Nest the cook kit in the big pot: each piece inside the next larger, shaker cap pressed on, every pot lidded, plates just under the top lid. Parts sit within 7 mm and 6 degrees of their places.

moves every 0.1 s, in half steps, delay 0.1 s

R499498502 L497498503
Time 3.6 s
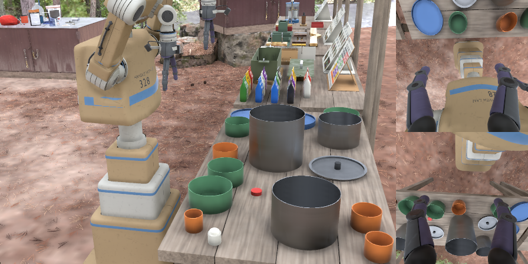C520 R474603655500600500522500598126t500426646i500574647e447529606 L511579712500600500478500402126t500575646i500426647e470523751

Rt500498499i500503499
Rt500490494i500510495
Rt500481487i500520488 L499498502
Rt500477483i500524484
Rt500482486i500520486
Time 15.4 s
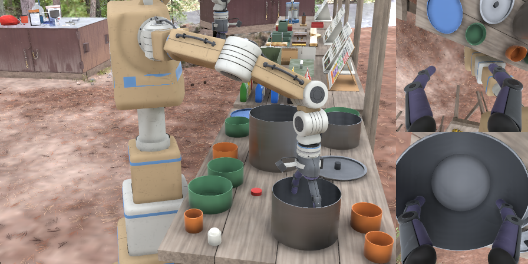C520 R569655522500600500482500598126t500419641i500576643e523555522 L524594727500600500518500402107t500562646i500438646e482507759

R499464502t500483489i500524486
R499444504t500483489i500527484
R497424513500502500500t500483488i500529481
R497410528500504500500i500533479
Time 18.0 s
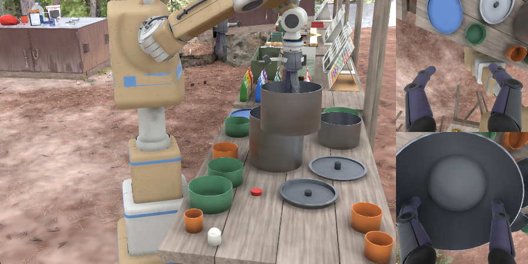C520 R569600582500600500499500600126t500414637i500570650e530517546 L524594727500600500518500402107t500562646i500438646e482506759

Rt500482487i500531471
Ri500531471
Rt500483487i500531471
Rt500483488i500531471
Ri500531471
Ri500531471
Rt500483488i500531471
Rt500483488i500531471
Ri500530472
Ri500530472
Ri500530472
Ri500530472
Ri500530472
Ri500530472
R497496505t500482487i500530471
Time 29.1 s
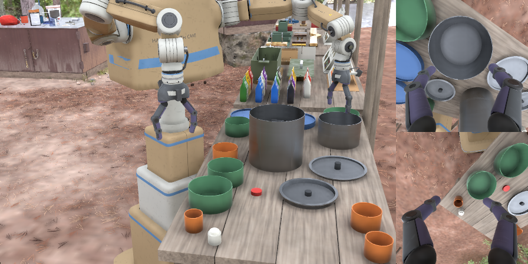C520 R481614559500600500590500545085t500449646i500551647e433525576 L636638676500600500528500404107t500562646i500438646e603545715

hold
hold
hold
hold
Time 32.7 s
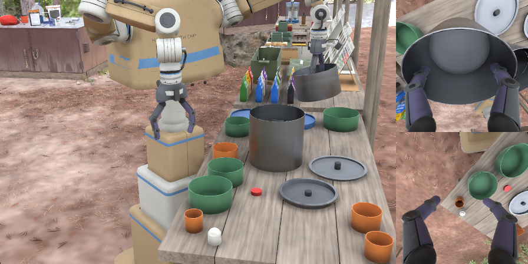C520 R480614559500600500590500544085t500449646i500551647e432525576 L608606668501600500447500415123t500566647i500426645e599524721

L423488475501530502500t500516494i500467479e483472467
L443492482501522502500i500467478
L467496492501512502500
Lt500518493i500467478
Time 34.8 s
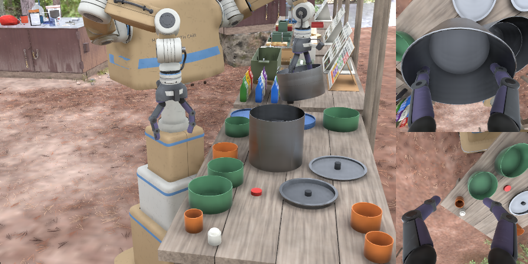C520 R480614559500600500590500544085t500449646i500551647e432525576 L593604663500600500431500428123t500565648i500425648e596518715

Li500463471
Li500465473
Li500467474
Li500468475
Li500470477
Lt500522490i500471477
Li500473478
Li500475480
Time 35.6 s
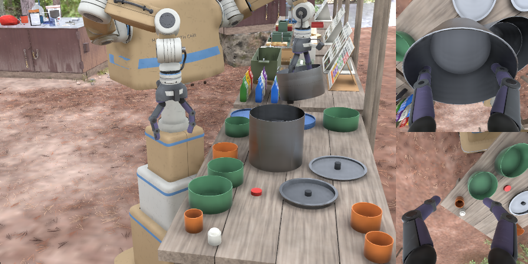C520 R480614559500600500590500544085t500449646i500551647e432525576 L593604663500600500431500428123t500568646i500428649e596518715

L490496492i500476480
L473496476503500503500t500517492i500477481
L453496457507500504500t500514494
L438494438512500505500t500514494i500471484
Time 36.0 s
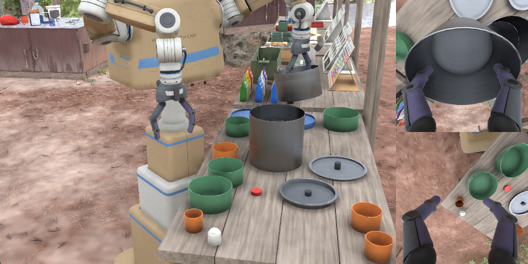C520 R480614559500600500590500544085t500449646i500551647e432525576 L590604660498600502431500428120t500571645i500434645e595518712

L427496429512498507500t500514494i500468484
L424496427513498509500i500467484
L433498435511500510500t500515494i500466484
L444502447508500508500t500515494i500467483
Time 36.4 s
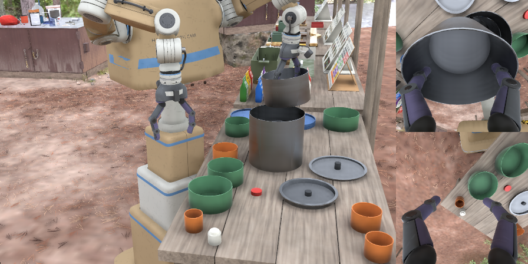C520 R480615558500600500590500544085t500449646i500551647e432525576 L575604645493599512431504427122t500567647i500428644e587518691

L459512461507500504500
L478524479505498503500i500470482
L490532492503498503500i500469481
L498532501i500468480
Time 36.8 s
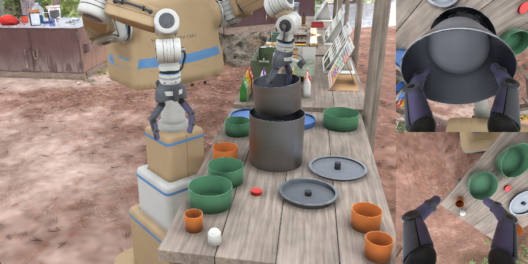C520 R480615558500600500590500544085t500449646i500551647e432525576 L567610637489598518432505427123t500565647i500426645e579523677

L499536504
L499546504500500500500i500467479
L499552504
L499550502i500467478
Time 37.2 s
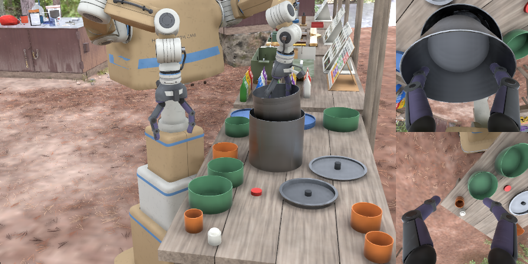C520 R480614559500600500590500544085t500449646i500551647e432525576 L567618637488598518432505427124t500565648i500425645e580527676

L498540501t500518493
L493536496i500467477
L491530496i500466477
L496528501t500519493i500466476
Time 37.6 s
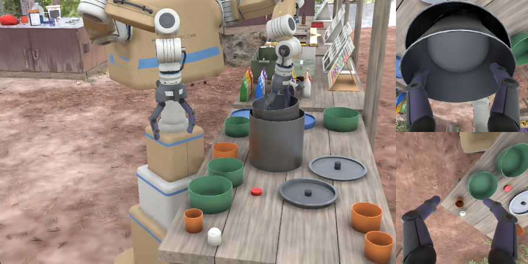C520 R480614558500600500590500544085t500449646i500551647e432525576 L567628636488598518432505427124t500565648i500424646e580534673

L501520504
Lt500519492i500465475
L499498504t500519492
Li500465474
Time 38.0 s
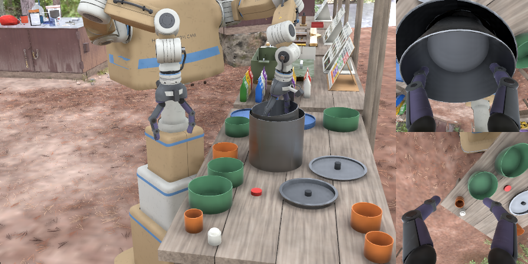C520 R480614558500600500590500544085t500449646i500551647e432525576 L567632636488598518432505427124t500564648i500424646e580537673

Lt500521491
Li500464473
L499500504498500499500t500522491
L497522511489502497500i500464471
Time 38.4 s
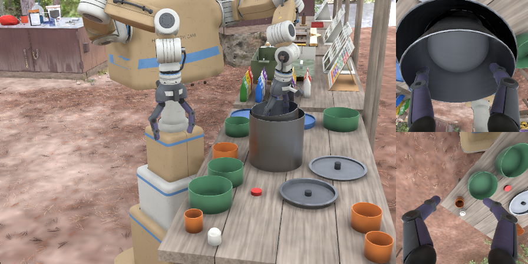C520 R480615558500600500590500544085t500449646i500551647e432525576 L567632636488598518432505427124t500565648i500424647e580537673

L495546518481502493500t500522490i500465472
L496560518481500493500i500466473
L497566513486500495500t500522490i500467474e512540507
L498566507493500498500i500469475e498538492
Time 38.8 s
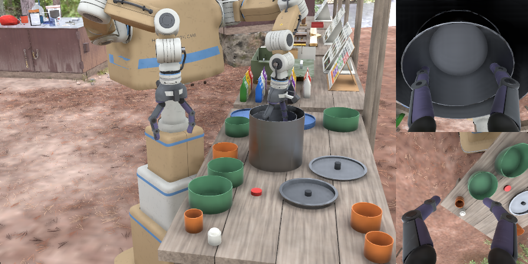C520 R480614559500600500590500544085t500449646i500551647e432525576 L566643638493600506431500427124t500565648i500424647e585542677

L499562504t500510496i500491491e491544488
L503550503497500497500t500494499i500509498
L507536502496500493500t500492499i500511498
L510516499494500491500i500513501
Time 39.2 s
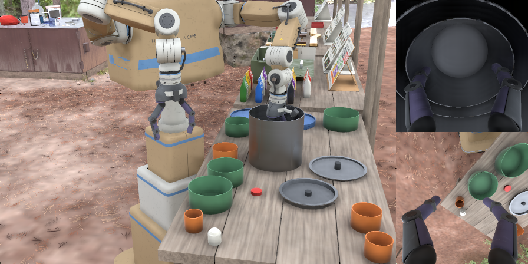C520 R480615558500600500590500544085t500449646i500551647e432525577 L567656638495600504431499427118t500565646i500430646e585550676

L510502499494500491500t500498501i500510503
L508498500t500487502i500526503
Lt500502500i500503500
L499498502499500498500t500502499
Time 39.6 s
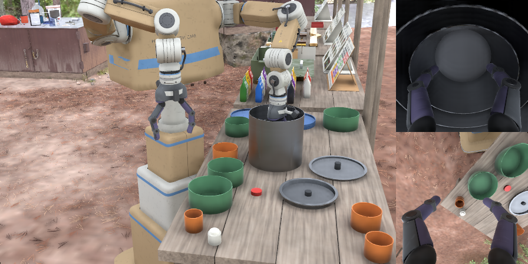C520 R480614558500600500590500544085t500449646i500551647e432525577 L569657638499600500431500427088t500554648i500450649e585551676

Lt500501499i500500499
Lt500501499i500495499
L499496502t500504499i500493499
L501492502
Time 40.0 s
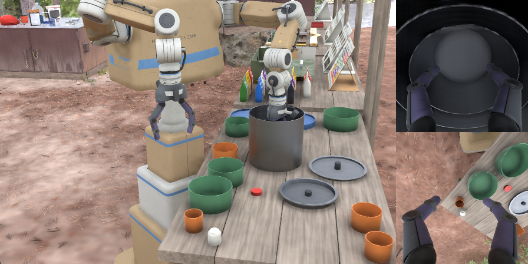C520 R480615558500600500590500544085t500449646i500551647e432525577 L569657638500600500431500427095t500557646i500446647e585551676

L501484502t500499500i500499499
L499464504i500502500
L499442502t500497500
L499418502
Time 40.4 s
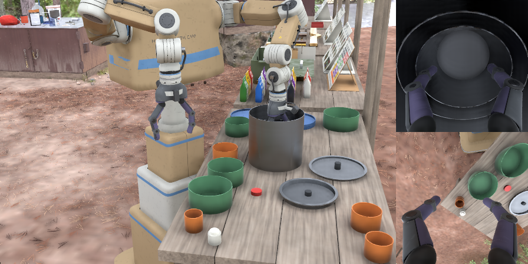C520 R480615558500600500590500544085t500449646i500551647e432525577 L569652638500600500431500427100t500558646i500442647e586549676

L499400502500498500500
L501394504500488500500
L504396507501480502500
L515412517502478501500
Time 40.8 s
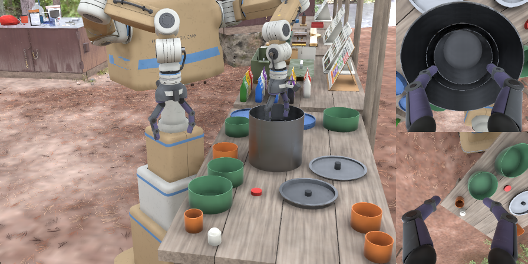C520 R480615558500600500590500544085t500449646i500551647e432525577 L569629638500600499437499422099t500558646i500442647e588533683

L527432532502478499500
L547458552500476500500
L563480566500474500500e535488569
L575492577502474499500
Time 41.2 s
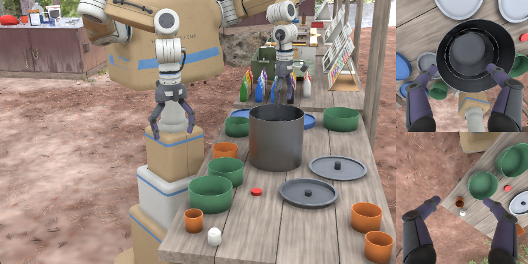C520 R480615558500600500590500544085t500449646i500551647e432525577 L579619648500600499452499412099t500558646i500442647e594527696

L575496577502474499500
L577498579500472500500
L576500581500472500500
L573504578502474499500
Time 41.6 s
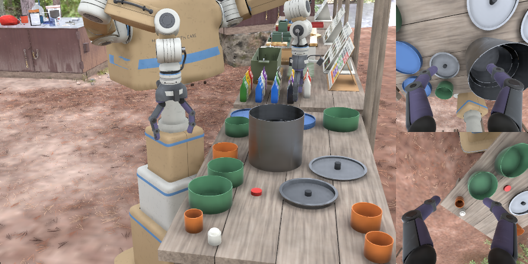C520 R480614559500600500590500544085t500449646i500551647e432525577 L595619664500600499471499404099t500558646i500442647e600529715

L573512578502474499500
L572520574500474500500e508520562
L572528576501472498500
L570534574501472498500
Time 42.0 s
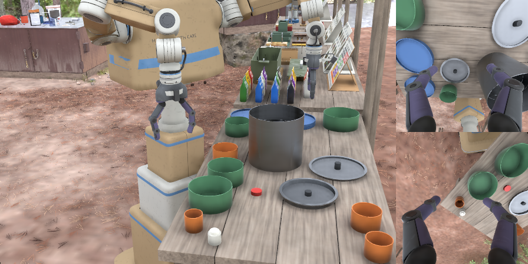C520 R480614559500600500590500544085t500449646i500551647e432525576 L609623678499600499487499401099t500558646i500442647e602532727

L569536572501472498500
L571536572499472498500
L569534571499474498500
L569536572501474498500e501534520
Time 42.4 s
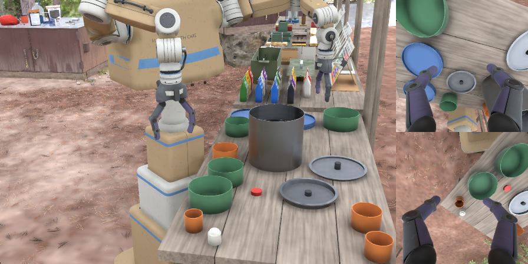C520 R480614559500600500590500544085t500449646i500551647e432525577 L625631694499600499508499400099t500558646i500442647e603539738

L567536573501472498500e502536514
L569534571501472498500e503532505
L568534569499474498500e504532491
L565532565499474498500e507532479
